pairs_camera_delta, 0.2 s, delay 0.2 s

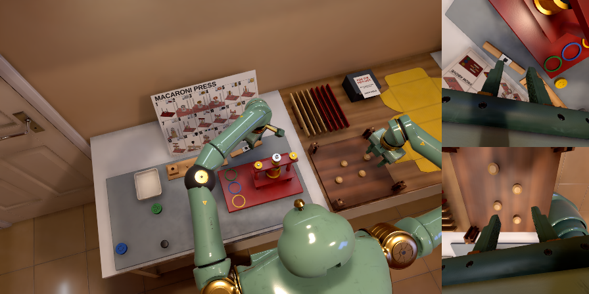R 557 38 1124, 5 43 90, 47 78 -41, 50. L 130 -20 1185, 5 44 90, -62 72 -32, 37. Base. Camera 1240, -5 -43 -90

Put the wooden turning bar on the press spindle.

R: position x=+0 y=+0 z=+0 | L: position x=-12 y=+2 z=+53 rotation rx=-1.5 ry=-13.9 rz=-28.1 | base forward=+0 left=+0 turn_left=+0.0
